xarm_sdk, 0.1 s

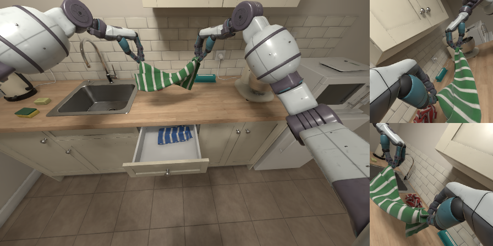R 893 -152 1235, 26 20 -94, 76 56 33, 0, tips 23 54 153, 30 74 154, 6 65 156. L 894 167 1237, 22 -26 -94, -61 72 -34, 0, tips 20 -48 154, 30 -67 155, 5 -61 154. Base. Head -5 45. Camera 196 -7 1448, 70 -6 -71, -9 -100 0
right.set_servo_cartesian([892.6, -152.1, 1235.3, 160.5, -0.5, 126.6])
right.set_gripper_position(0)
right.move_thumb(22.8, 53.6, 153.1)
right.move_index(29.6, 73.8, 153.6)
right.move_middle(6.0, 64.6, 155.9)
left.set_servo_cartesian([893.5, 167.1, 1236.8, -159.9, 0.0, -139.7])
left.set_gripper_position(0)
left.move_thumb(20.4, -48.4, 154.0)
left.move_index(29.5, -66.6, 155.2)
left.move_middle(5.0, -60.5, 154.4)
base.move(0.0, 0.0, 0.0)
head.move(-4.9, 45.0)

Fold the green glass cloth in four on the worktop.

right.set_servo_cartesian([892.5, -152.2, 1235.4, 160.5, -0.5, 126.6])
right.move_thumb(22.6, 66.5, 148.4)
right.move_index(29.4, 67.2, 151.9)
right.move_middle(6.5, 57.3, 152.4)
left.set_servo_cartesian([893.4, 167.1, 1236.9, -159.9, 0.0, -139.7])
left.move_thumb(23.1, -66.6, 148.0)
left.move_index(29.0, -55.4, 151.0)
left.move_middle(5.9, -55.6, 151.8)
base.move(0.1, 0.0, 0.0)
